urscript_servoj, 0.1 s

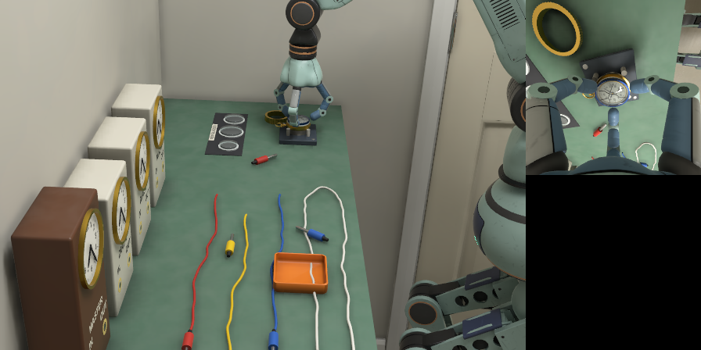R joints -3 14 101 -1 53 -147, 456 28 41, 0 0 -100, -87 50 0, 50, tips 0 -33 134, 29 17 135, -28 17 135. Torso joints 152. Base. Camera 138 1488 678, 23 -86 -46, -96 -28 3
servoj([-0.0588, 0.2468, 1.7695, -0.0088, 0.9268, -2.5593])
rq_move(165)
set_thumb([0.000, -0.033, 0.134])
set_index([0.029, 0.017, 0.135])
set_middle([-0.028, 0.017, 0.135])
set_torso([0.152])
set_base([0.000, 0.000, 0.0000])

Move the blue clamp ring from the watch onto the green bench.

servoj([-0.0588, 0.2496, 1.7716, -0.0088, 0.9220, -2.5593])
rq_move(181)
set_thumb([0.000, -0.030, 0.133])
set_index([0.025, 0.014, 0.132])
set_middle([-0.023, 0.013, 0.132])
set_base([0.000, 0.000, 0.0001])
